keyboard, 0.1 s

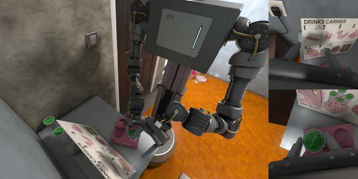R 36 714 364, -5 91 -42, -99 0 13, 64. L 50 517 212, -64 67 -38, -51 0 86, 72. Base. Camera 1581, 4 69 73, 100 -6 0

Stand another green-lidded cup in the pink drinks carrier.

R> f4 z8
